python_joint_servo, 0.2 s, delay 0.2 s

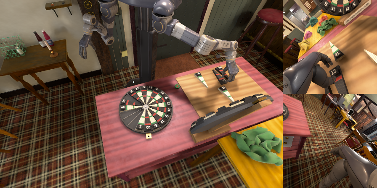R joints 91 22 -69 141 31 -107 5, 335 -266 184, 0 0 -100, 100 0 0, 96, tips 15 -12 123, 21 106 124, 4 106 125, -13 107 122, -28 104 102. L joints 86 81 109 57 -55 -77 -108, -28 727 61, 0 0 -100, -68 -73 0, 36, tips 15 -21 124, 24 -73 125, 7 -73 125, -10 -40 66, -21 -39 60. Torso joints 600. Base. Camera 904 545 887, -49 -31 -82, -50 87 -3
right.servo_j([1.585, 0.378, -1.207, 2.468, 0.547, -1.869, 0.079])
right.gripper.move(0.096)
right.move_thumb(0.015, -0.012, 0.123)
right.move_index(0.021, 0.106, 0.124)
right.move_middle(0.004, 0.106, 0.125)
right.move_ring(-0.013, 0.107, 0.122)
right.move_little(-0.028, 0.104, 0.102)
left.servo_j([1.497, 1.408, 1.911, 0.998, -0.955, -1.346, -1.892])
left.gripper.move(0.036)
left.move_thumb(0.015, -0.021, 0.124)
left.move_index(0.024, -0.073, 0.125)
left.move_middle(0.007, -0.073, 0.125)
left.move_ring(-0.010, -0.040, 0.066)
left.move_little(-0.021, -0.039, 0.060)
torso.move(0.600)
base.move(0.000, 0.000, 0.000)

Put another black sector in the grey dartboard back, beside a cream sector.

left.servo_j([1.510, 1.370, 1.917, 0.967, -0.932, -1.322, -1.902])
